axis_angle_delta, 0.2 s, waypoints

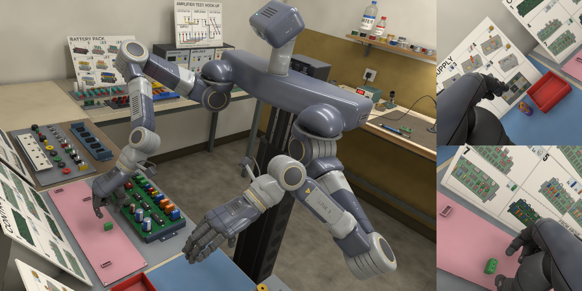R 521 -114 69, 0 0 -100, 100 -9 0, 18, tips 15 24 124, 15 70 126, 6 44 74, -10 40 66, -21 39 59. L 440 235 191, 19 -4 -98, -96 20 -20, 96, tips 15 12 123, 21 -106 124, 4 -106 125, -13 -107 122, -28 -104 102. Base. Camera 832 599 741, -62 -62 -48, -75 64 14

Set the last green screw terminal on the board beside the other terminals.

right position: 0.5 0.3 -0.7; rotation: 0.00 0.01 1.00 5.5; gripper: 1.9; thumb: 0.0 0.0 0.1; index: 0.0 0.0 0.0; middle: 0.0 0.0 0.0; little: -0.1 0.0 0.0
left position: 0.0 0.0 0.0; rotation: 1.00 -0.09 0.01 0.1
base: 0.0 0.0 0.0
